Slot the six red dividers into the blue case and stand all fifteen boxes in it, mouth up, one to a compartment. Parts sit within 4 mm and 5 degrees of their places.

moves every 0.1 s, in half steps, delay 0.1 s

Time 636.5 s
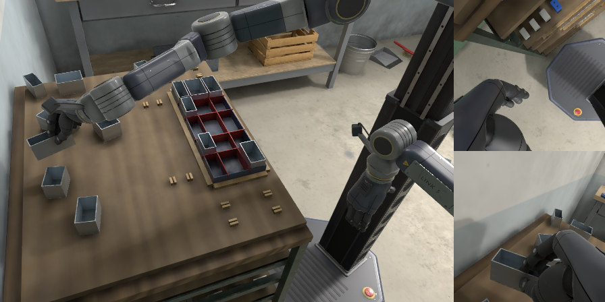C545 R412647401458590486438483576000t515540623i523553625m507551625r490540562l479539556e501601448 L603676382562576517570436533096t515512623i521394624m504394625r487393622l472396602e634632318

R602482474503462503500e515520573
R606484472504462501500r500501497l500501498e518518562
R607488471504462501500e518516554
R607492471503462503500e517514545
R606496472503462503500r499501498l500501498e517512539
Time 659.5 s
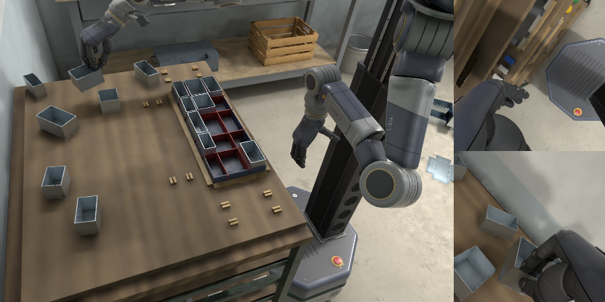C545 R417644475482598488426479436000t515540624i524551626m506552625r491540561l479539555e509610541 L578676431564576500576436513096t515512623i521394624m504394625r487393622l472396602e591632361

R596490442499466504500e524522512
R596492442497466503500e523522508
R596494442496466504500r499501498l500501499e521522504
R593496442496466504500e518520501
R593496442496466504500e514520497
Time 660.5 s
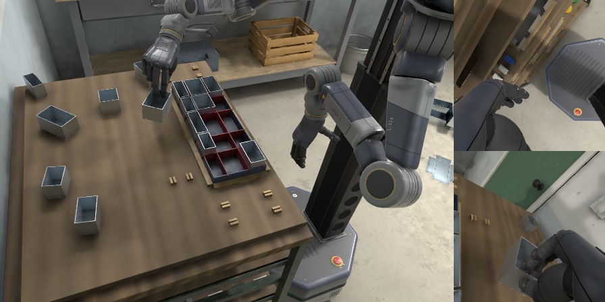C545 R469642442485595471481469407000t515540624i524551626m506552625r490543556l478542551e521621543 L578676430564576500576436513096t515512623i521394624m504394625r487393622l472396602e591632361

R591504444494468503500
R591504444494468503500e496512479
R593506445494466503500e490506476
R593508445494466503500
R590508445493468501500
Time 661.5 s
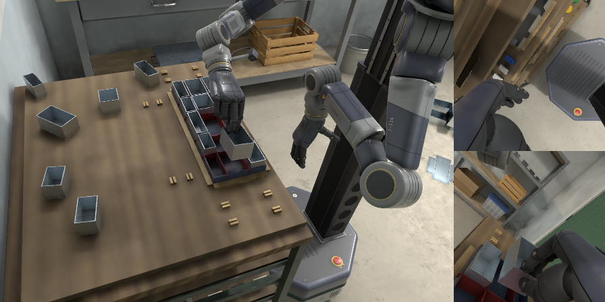C545 R513646414501591459533461414000t515540624i524551626m506552625r490543556l478542551e518628529 L578676430564576500576436512096t515512623i521394624m504394625r487393622l472396602e591632361

hold
hold
hold
R500498500
R499500501
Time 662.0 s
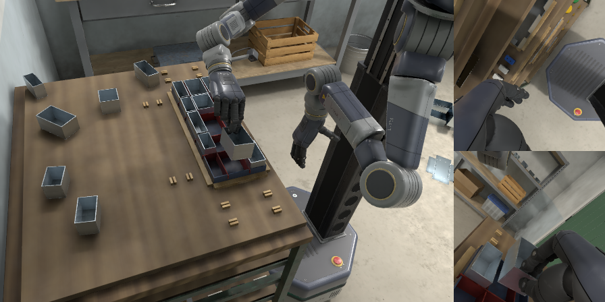C545 R513646415501591459533461414000t515540624i524551626m506552625r490543556l478542551e519628529 L578676430564576500576436512096t515512623i521394624m504394625r487393622l472396602e591632361

hold
hold
hold
R504502501496502501500
R504508501493506504500
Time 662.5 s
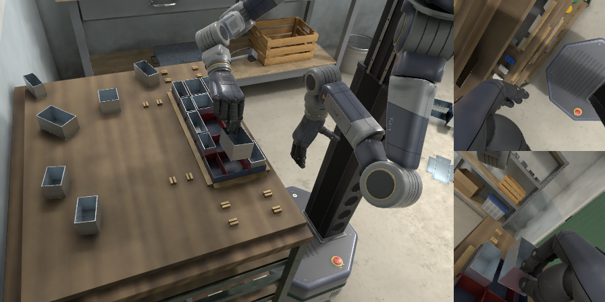C545 R512646415501591459533461414000t515540624i524551626m506552625r490543556l478542551e519628529 L578676430564576500576436513096t515512623i521394624m504394625r487393622l472396602e591632361

R504516501e517510508
R503522500
R499520499
R499516496
R500516497
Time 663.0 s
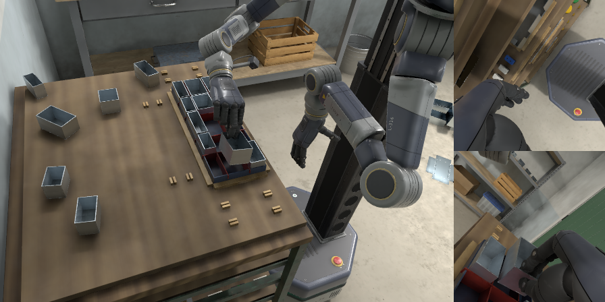C545 R512650414499590456531459414000t515539624i524551625m506552625r490543556l478542551e523631530 L578676430564576500576436512096t515512623i521394624m504394625r487393622l472396602e591632361

R503514500t503513496m499493496
R504508507
R506502511
R503504506504500496500
R500512497511498491500
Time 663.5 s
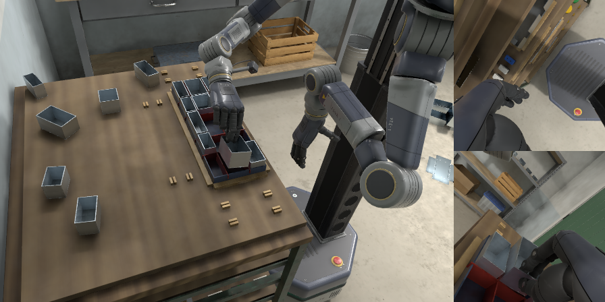C545 R512654415498590456531459414000t515539624i524551626m506552625r490543556l478542551e525632531 L578676430564576500576436512096t515512623i521394624m504394625r487393622l472396602e591632361

R494520489520498488500
R491522483524500484500
R497520486518500490500
R501516493510500498500
hold
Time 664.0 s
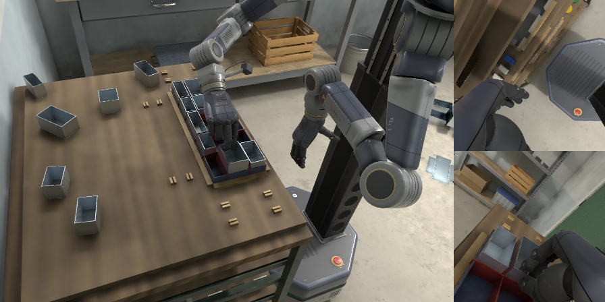C545 R511659413509595471529470409000t515539624i524551625m505552625r490543556l478542551e516628524 L578676430564576500576436512096t515512623i521394624m504394625r487393622l472396602e591632361

hold
hold
hold
R503502500t502510496i499495498m500495497
Rt500504499i500498499m500498499
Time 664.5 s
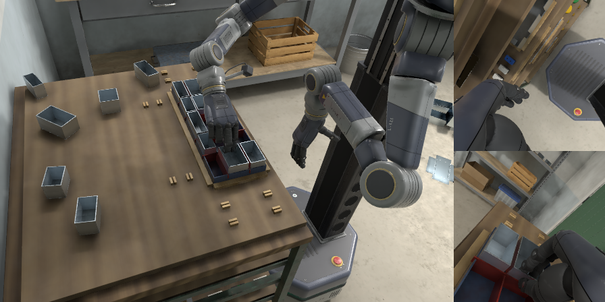C545 R511660412508596473529472408000t515539624i524551625m505552625r490543556l478542551e516627523 L578676430564576500576436512096t515512623i521394624m504394625r487393622l472396602e591632361

R501500501501500501500t500499500i500501500m500501500
Rt500498500i500502500m500502500
R503498500t500497500i500503500m500503500
R503494500t500496500i500504500m500504500
R501478501t500491500i500510500m500509500r500500503l501498502
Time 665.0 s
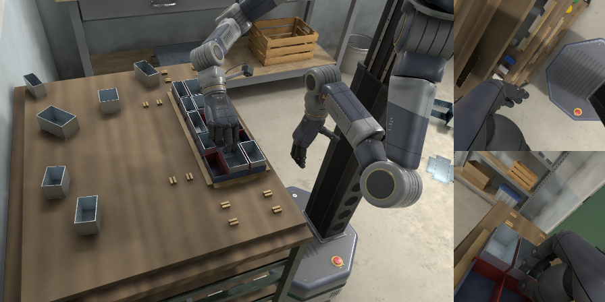C545 R511660412508596474529472408003t515536624i524553625m506555625r490543556l478542551e515627523 L578676430564576500576436512096t515512623i521394624m504394625r487393622l472396602e591632361

R501462501t500493500r500499504l500499503e482482502
R501454501t500496500r500498507l501498506e477478500
R503456500r500499504l500499504e482480499
R503462500t500501500m501501500r500500504
R501470501r500500502l500500502
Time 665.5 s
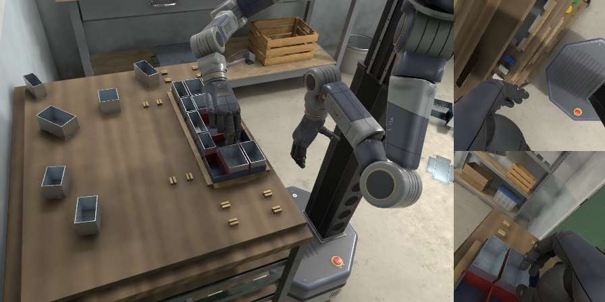C545 R511650412508596474529472408019t515530624i524563625m506563625r490541562l479540556e511623523 L578676430564576500576436512096t515512623i521394624m504394625r487393622l472396602e591632361

R501482501r500500502
Rr500500502
Rr500500502l500500502
Rr500499501
Rr500499501
B499498507
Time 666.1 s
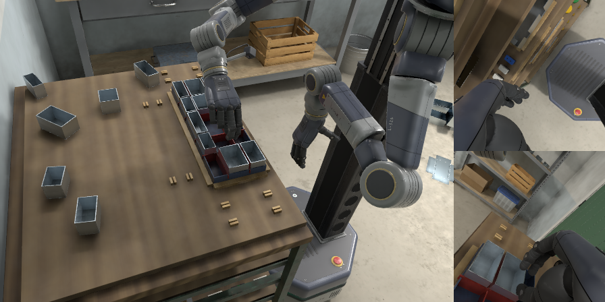C545 R511647412508596473529472408018t515530624i524563626m507564625r490541566l478539559e510621523 L578676430564576500576436512096t515512623i521394624m504394625r487393622l472396602e591632361

B498494519
B498490533
B497486544
B496483555
B495481563
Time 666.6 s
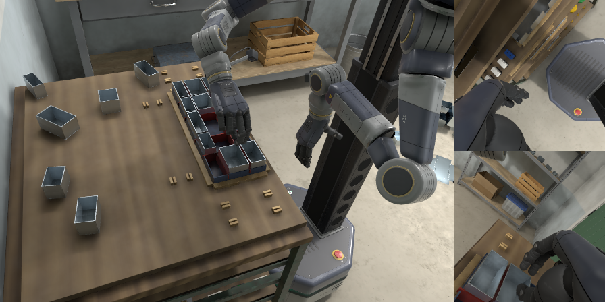C545 R517647407511596475539472412018t515530624i524563626m507564625r490540566l478540560e504621519 L581676433564576507574436521096t515512623i521394624m504394625r487393622l472396602e600632364

B495480569
B495478572
B496478573
B496479571
B496480567
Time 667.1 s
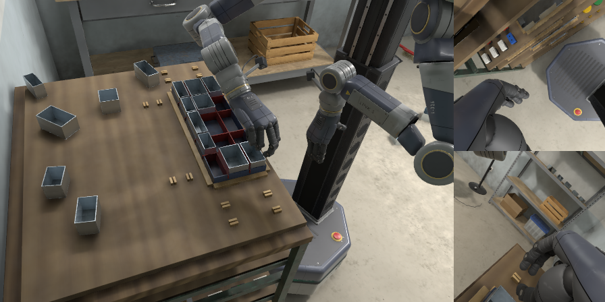C545 R533647398517596478561472426018t515530624i524563626m507564625r490540566l478540560e491621502 L588676440560577524566436540096t515512623i521394624m504394625r487393622l472396602e624632378

B496482560
B496485551
B497488540
B498492528
B499496515
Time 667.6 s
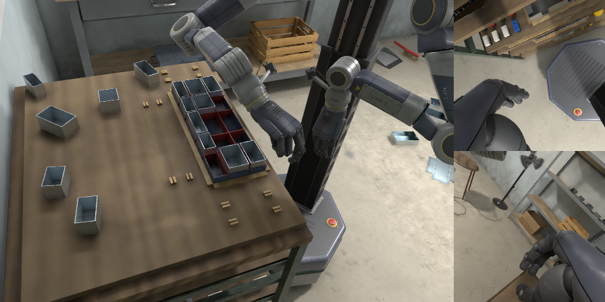C545 R546647394521596482575472440018t515530624i524563626m507564625r490540566l478540560e483621487 L591676446554577535556436553096t515512623i521394624m504394625r487393622l472396602e640632394

hold
hold
hold
hold
hold
R468500519499510501500
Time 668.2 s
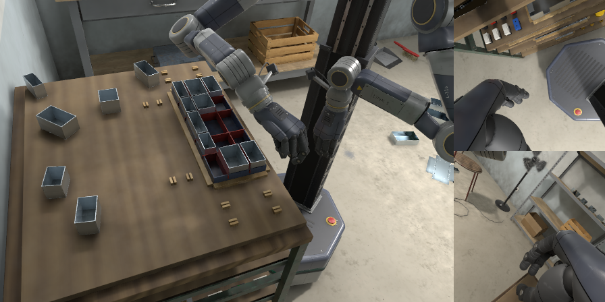C545 R547647394521596483576472441018t515530624i524563626m507564625r490540566l478540560e483621484 L591676446553576536555436553096t515512623i521394624m504394625r487393622l472396602e641632396

R435500535497518503500
R417500545497524506500e495510585
R407500549497526506500e498506591
R404500549497528506500e507506590
R406502548499528507500e515504585
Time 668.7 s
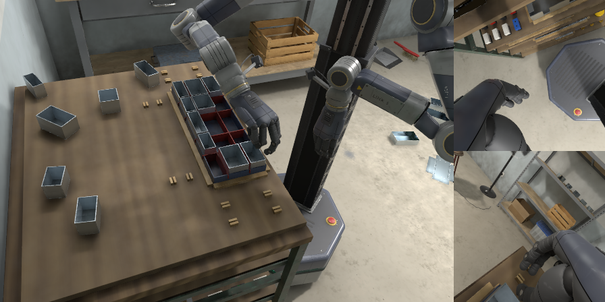C545 R529647403515596477565473429018t515530624i524563626m507564625r490540566l478540560e482624503 L591676446553576536555436553096t515512623i521394624m504394625r487393622l472396602e641632396

R406502548499526507500e519502578
R406502548499526507500e522500572
R406502548499528507500e523498565
R406502548500528508500
R406502548500526508500
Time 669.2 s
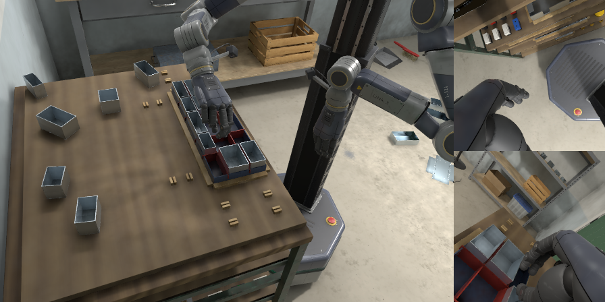C545 R502648416502596472546475415018t515530624i524563626m507564625r490540566l478540560e489625525 L591676446553576536555436553096t515512623i521394624m504394625r487393622l472396602e641632396

R404502546501526507500
R404502546500528506500e519492538
R406502548500528508500
R406502548501528507500
R406502545501528507500
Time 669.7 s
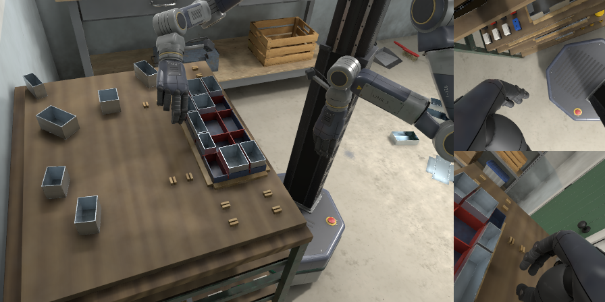C545 R474649429489596474523477406018t515530624i524563626m507564625r490540566l478540560e495624537 L591676446553576536555436553096t515512623i521394624m504394625r487393622l472396602e641632396

R406502545501528507500e506492517
R407502546501528507500e502490516
R407502546501528507500e499490510
R406502545503528508500e494492506
R406502545503526508500e490490502
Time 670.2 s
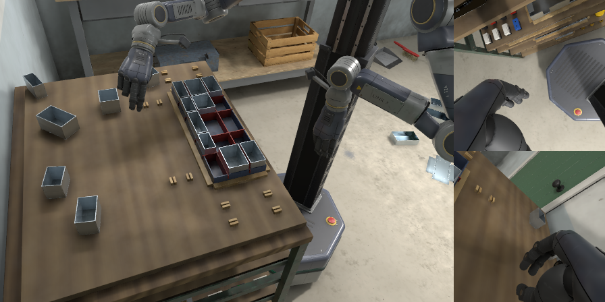C545 R447650442477595480498479402018t515530624i524563626m507564625r490540566l478540560e497622541 L591676446553576536555436553096t515512623i521394624m504394625r487393622l472396602e641632396

R407502543501526507500e487490499
R407502543503528506500e484488496
R406502545504528507500e482486493
R407502546504528507500e479486490
R407504546504528507500e476486488
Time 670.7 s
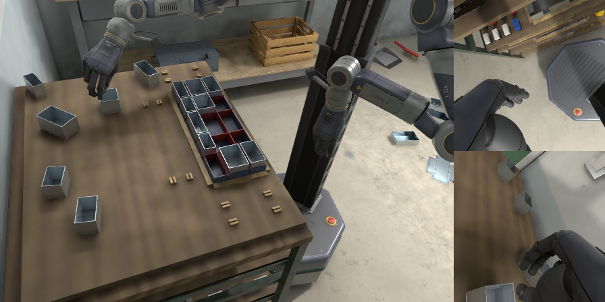C545 R419651455467594490474481405018t515530624i524563626m507564625r490540566l478540560e493619541 L591676447553576536555436553096t515512623i521394624m504394625r487393622l472396602e641632396

R406502545504528507500e472482483
R407502543504528507500e469480481
R407504543504528507500e466478475
R406506545504528507500e463476469
R404506543506528506500
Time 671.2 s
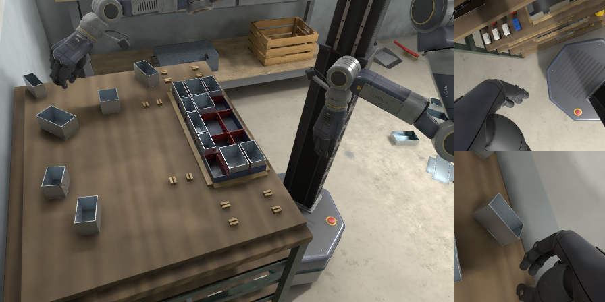C545 R392652468461592504451483415018t515530624i524563626m507564625r490540566l478540560e485613536 L591676446553576536555436553096t515512623i521394624m504394625r487393622l472396602e641632396

R408506542506526506500
R420506536506524506500
R438508529504520504500
R468504516503510503500
R492498506
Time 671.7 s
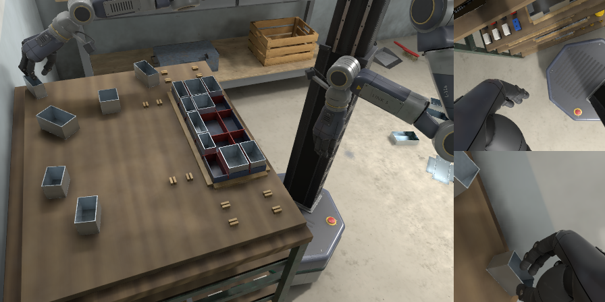C545 R368655479461590517433484428018t515530624i524563626m507564625r490540566l478540560e475607524 L591676446553576536555436553096t515512623i521394624m504394625r487393622l472396602e641632396

hold
hold
hold
hold
R504498499
R506498497
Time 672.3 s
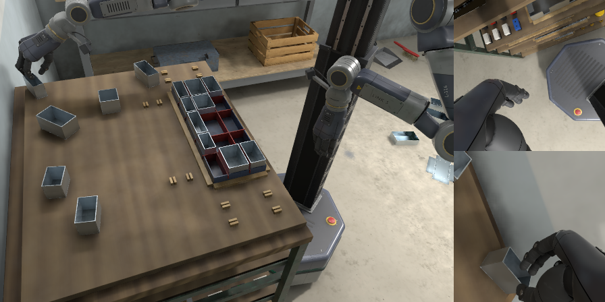C545 R367655480460590518432484428018t515530624i524563626m507564625r490540566l478540560e474606523 L591676446553576536555436553096t515512623i521394624m504394625r487393622l472396602e641632396

hold
hold
hold
R504510501t500505500i500494500m500495500
R504522501499502501500
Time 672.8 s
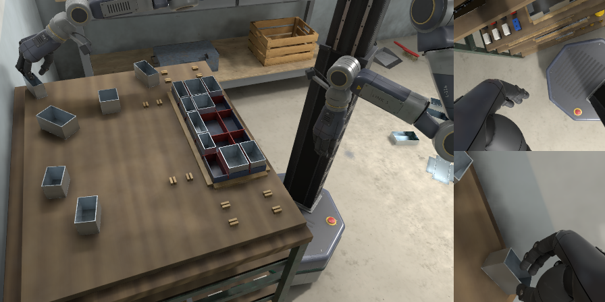C545 R367655479460590518432484428018t515530624i524563626m507564625r490540566l478540560e474606523 L591676446553576536555436553096t515512623i521394624m504394625r487393622l472396602e641632396

R504522501t500505500i500494500
R504516501t500505500i500494500m500495500
R504508499t500504500i500494500m500495500
R504502499t500504500i500494500m500495500
Rt500505500m500495500
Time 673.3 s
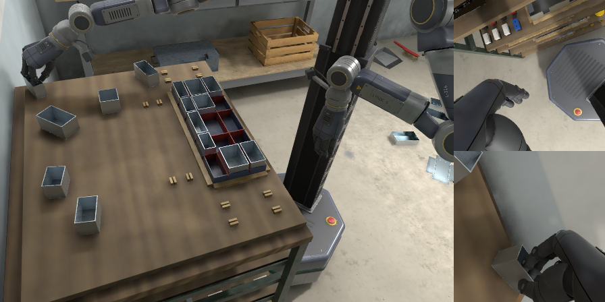C545 R367660479460590518432484429002t515538624i524553626m507555625r490540566l478540560e475609522 L591676446553576536555436553096t515512623i521394624m504394625r487393622l472396602e641632396

R503496503t500501500i499497499m499500500
R501478501t501506498i498495498m499498499r500500499l501500499
R507458499500496500500t502511495i498494497m499496497r500500497l501500497e497482517
R532450484500480503500t502515494i498494497m500493496
R561454470499462504500r500500497
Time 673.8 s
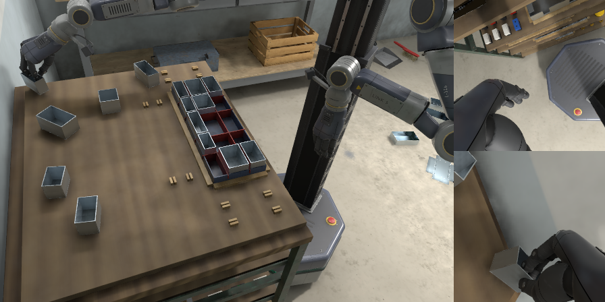C545 R369655479459590517434484427000t515540624i524551625m506554625r490540564l479540558e475607523 L591676446553576536555436553096t515512623i521394624m504394625r487393622l472396602e641632396

R580464458497452503500i498493498m500493497r500500497l500500498
R589474452497448503500r500500497l501500498
R590482451497446503500i498492497r500500497l501501498e529522525
R590486451496446501500r500500497l500501498e523520517
R590488451496446501500e520520508
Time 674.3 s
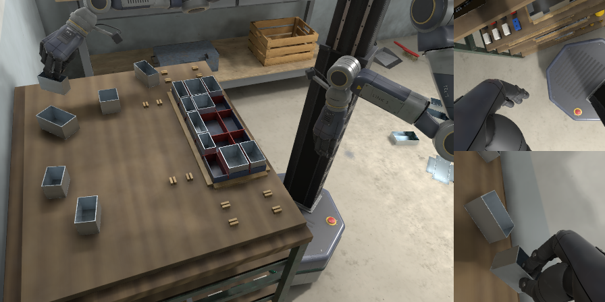C545 R390648466453588494475481405000t515540624i524550626m507553625r490540560l479540555e483612534 L591676446553576536555436553096t515512623i521394624m504394625r487393622l472396602e642632396

R590490451496446501500i498494497r500501497l500500498e514518503
R590490448494448500500e508514497
R589490450494448500500l500501498e503510491
R589492450494446500500e498508487
R589494450494446500500r499501499e493506482
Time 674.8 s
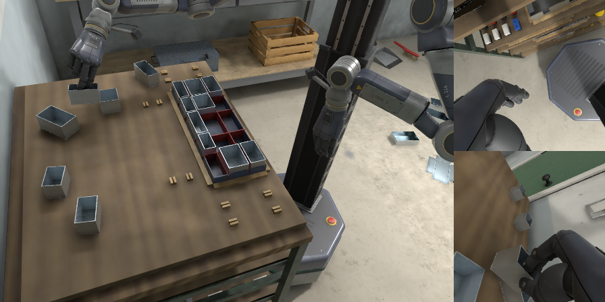C545 R414645451461587469523477406000t515540624i523551625m507553625r491541557l479541552e487617535 L591676446553576536555436553096t515512623i521394624m504394625r487393622l472396602e641632396

R589494447496446499500e488502477
R587494448496448499500e484500470
R587494448496448499500r500502499l500500499e481498468
R587494448494446497500e478494462
R586496450494448497500e476492456
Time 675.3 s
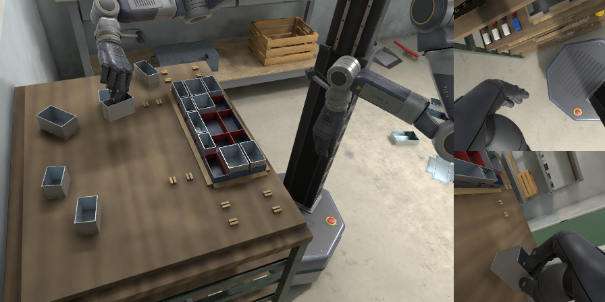C545 R439644436482585451566473430000t515540624i523551625m507553625r490542556l478542551e484618529 L591676446553576536555436553096t515512623i521394624m504394625r487393622l472396602e641632396

R584496448497448497500e475492451
R584498448497448497500e474490444
R586498447497448497500e475488437
R586498447497448497500e478486428
R586498447496448496500e479486421
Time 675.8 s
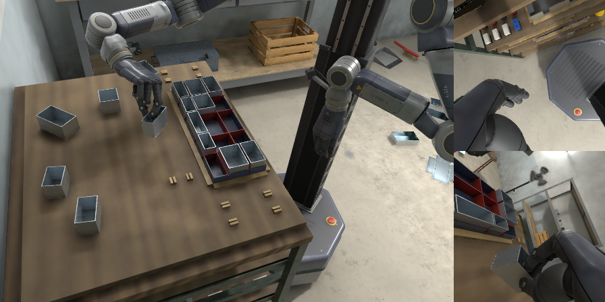C545 R463644421511584446591469472000t515540624i523551625m507553625r490543556l478542551e477615515 L591676446553576536555436553096t515512623i521394624m504394625r487393622l472396602e641632396

R584500445497448494500e485484412
R584502445499448496500e491480404
R586502444499448496500e499476395
R584504445499450496500e510476390
R574506453500456497500e520478397
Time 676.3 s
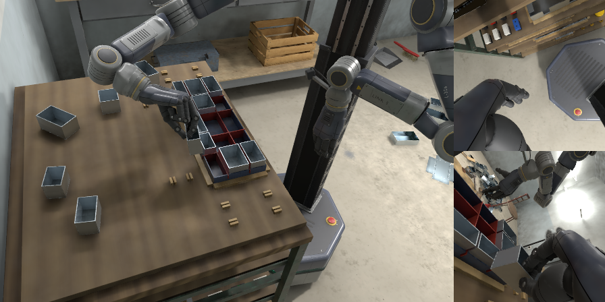C545 R487644405540581458592465520000t515540624i523551625m507553625r490543556l478542551e474610490 L591676446553576536555436553096t515512623i521394624m504394625r487393622l472396602e641632396

R560506464499466499500e522480415
R535504481499482499500
Ri499494498m499493496
R500498503500500500500
hold
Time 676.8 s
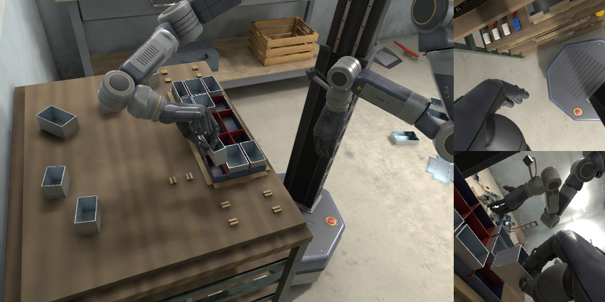C545 R498646399549580467585464538000t515540624i524551625m507553625r490543556l478542551e478607472 L591676446553576536555436553096t515512623i521394624m504394625r487393622l472396602e641632396

hold
R501504501501504501500
R501510499503508500500
R501518501503508500500
R501524501
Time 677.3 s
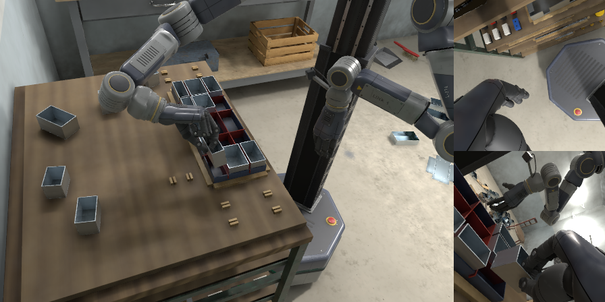C545 R498647399548581466586463535000t515540624i524551626m507553624r490543556l478542551e478607473 L591676446553576536555436553096t515512623i521394624m504394625r487393622l472396602e641632396

R504522501
R507516499
R506512500
R503512500
R496508504
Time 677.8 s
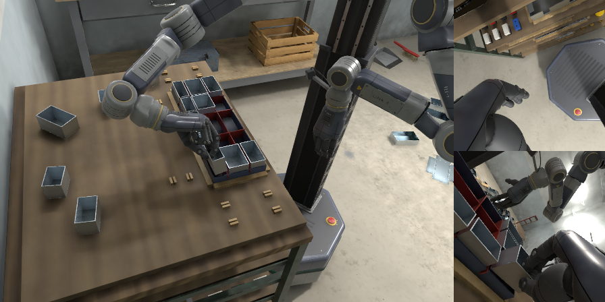C545 R498653398548581466587463534000t515540624i524551626m507553624r490543556l478542551e479609472 L591676446553576536555436553096t515512623i521394624m504394625r487393622l472396602e641632396

R493502507
R497504506501500507500
R507510501502498516500
R516518498505498527500
R521522498506498534500e492494509
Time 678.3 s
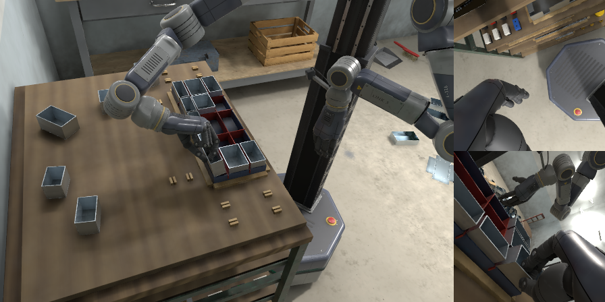C545 R498656399541585467589470534000t515540624i524551626m507552624r490543556l478542551e479609473 L591676446553576536555436553096t515512623i521394624m504394625r487393622l472396602e641632396

R518520501502500527500e490496507
R511514503497500514500
R506508503497500506500
hold
hold
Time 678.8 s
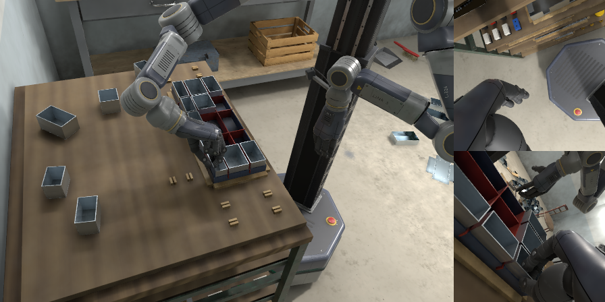C545 R501660398526591468593486534000t515540624i524551626m507552624r490543556l478542551e477609476 L591676446553576536555436553096t515512623i521394624m504394625r487393622l472396602e641632396

R501502501t501507498i499497499m499497499
Rt501500500i500499500m500499500
Rt500498500i500502500m500501500
Rt500497500i500503500m501503500
Rt500496500i500504500m500504500
R501496501t500491500i500511500m500509500r500499502l500499501
R501478501t501490500r500496503l501498505
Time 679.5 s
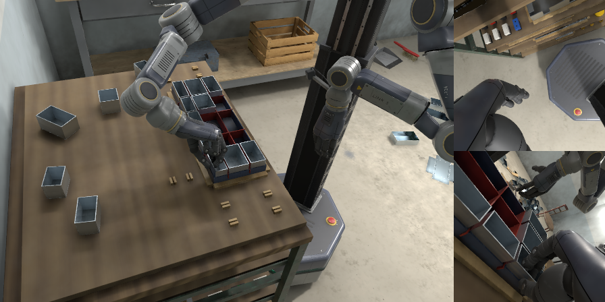C545 R500661398526591468593485534003t514537624i524554626m507555625r490543556l478542551e478610476 L591676446553576536555436553096t515512623i521394624m504394625r487393622l472396602e641632396

R497460506500502500500t501493500m499508500r500499505l500499504
R476462527504516501500t500499501m499503501r500499504l501498504
R451472550509530503500i499500500r500500507l501499504e477498570
R436482563510538501500t500502500r500499505l501499504e480502584
R429490567510540498500m500499500r500500504l500501503e488506584
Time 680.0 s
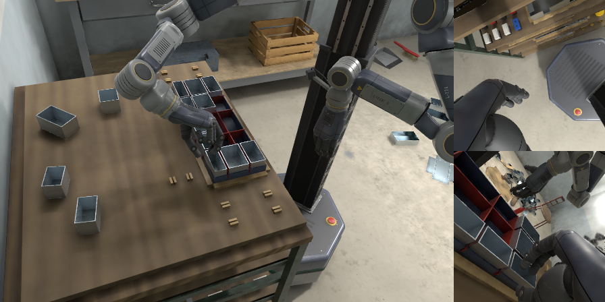C545 R495653404521592468596486522020t515529625i524564626m506564625r490541562l479539556e474609484 L591676446553576536555436553096t515512623i521394624m504394625r487393622l472396602e641632396

R429494567510542498500l500500502e494506581
R429496567511542500500l500500501e498504576
R430496566513540498500e502502569
R430496566511540497500e505500564
R427498566508540497500e509500559
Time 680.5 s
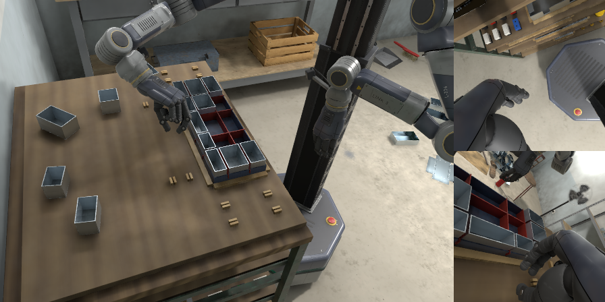C545 R474652422510595472597484482018t515530624i523563626m506563625r490540566l479539559e473610507 L591676446553576536555436553096t515512623i521394624m504394625r487393622l472396602e641632396

R427500566510540496500e509496554
R427500566510542496500e509494548
R427500566510542496500e509494542
R429500567508540494500e509494537
R430502566507540493500e506492531
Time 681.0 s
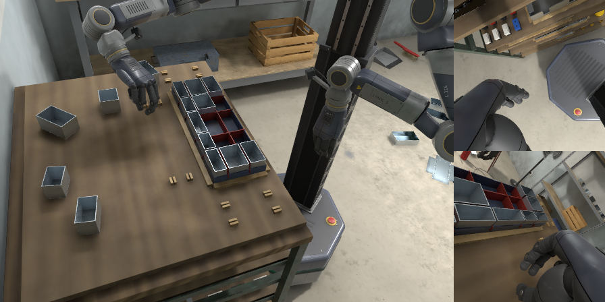C545 R453652441504597478581484444018t515530624i523563626m506563625r490540566l478539559e476609522 L591676447553576536555436553096t515512623i521394624m504394625r487393622l472396602e641632396

R427502566507540493500e505490527
R427502566507540493500e502490521
R427504566506542491500e502490516
R430508563506540491500e499486510
R440508556504534493500
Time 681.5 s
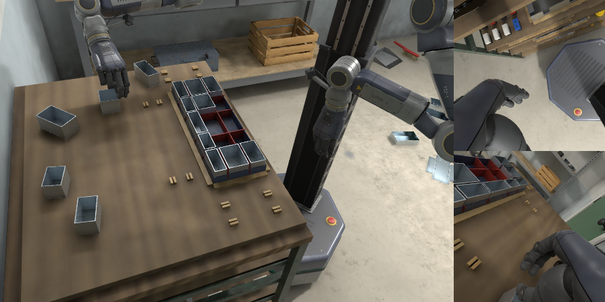C545 R432653460505598482551482416018t515530624i523563626m506563625r490540566l478539559e477607529 L591676447553576536555436553096t515512623i521394624m504394625r487393622l472396602e641632396

R455508543503526494500
R478504523503516497500
R494500506
hold
hold
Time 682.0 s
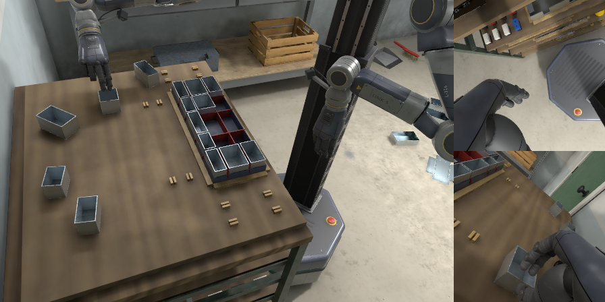C545 R421655469506598483532482407018t515530624i523563626m506563625r490540566l478539559e476605530 L591676446553576536555436553096t515512623i521394624m504394625r487393622l472396602e641632396

R504510499500498503500t500503500i500495500m500496500
R504522499t500504500i500494500m500495500
R506522500t500504500i500494500m500495500
R504516499t500504500i500493499m500495500
R503508500t500504500i500494500m500495500
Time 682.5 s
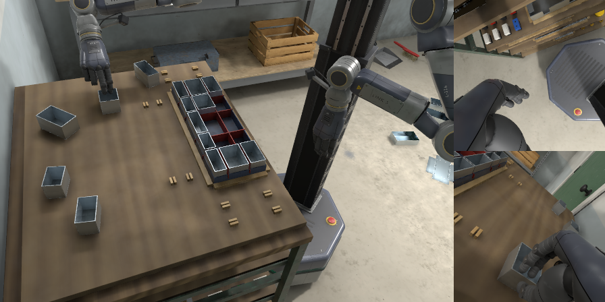C545 R421659469505599484533483407010t515534624i523558626m506559625r490540566l478539559e477607529 L591676446553576536555436553096t515512623i521394624m504394625r487393622l472396602e641632396

R503502500t500504500i500494500m500495500
Rt500504500m500495500
Rt500504500m500496500
R503488500t500502499i500496499m500499499
R507476499t501507498i499494498m500497498r500500499l500500499
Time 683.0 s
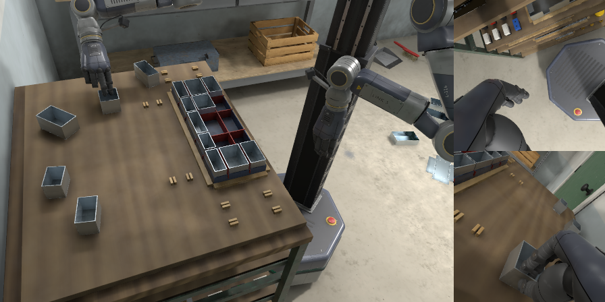C545 R421661469505599484533483407000t515538625i524552626m506552626r490540566l478539559e477607528 L591676446553576536555436553096t515512623i521394624m504394625r487393622l472396602e641632396

R534466488497500500500t501512495i498492497m500495496r500500497l501500497
R565464474493500501500t502514495m500494497e534520545
R585470465493500501500t502515495i498493497m499493497r500500497l501501497e543526548
R593474462493500501500i498492497r500500497l501501497e546532539
R594478461493500501500e547536529
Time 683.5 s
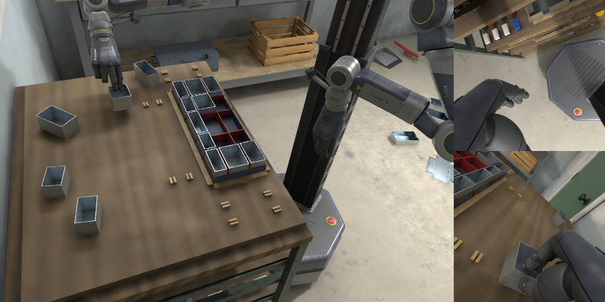C545 R433653464504598480533480408000t515539624i524550626m507552625r490540563l479539556e483610537 L591676447553576536555436553096t515512623i521394624m504394625r487393622l472396602e641632396

R593480459492500500500r500500497l500500498e545536522
R593482459492500500500m500493496r500500497l500500498e545534517
R593484459490500502500e544532512
R594486461490500502500e543532508
R594486461493500501500r499501498l500501499e541532504
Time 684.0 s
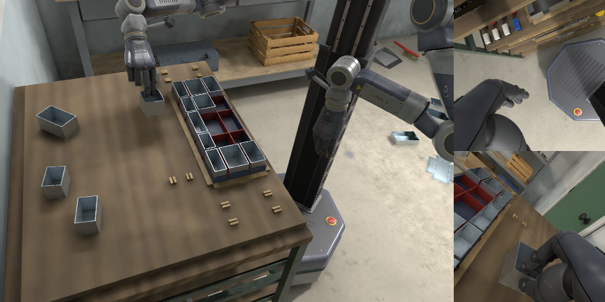C545 R458648452503596473533474409000t515539624i525550626m506552625r491540558l479540553e496620543 L591676446553576536555436553096t515512623i521394624m504394625r487393622l472396602e641632396

R594486461493500501500e540530500
R594488461492500500500e538528498
R594490461492500500500r500501499l500501499e538528495
R593492459492500500500e538528493
R593496459493500501500e532520495
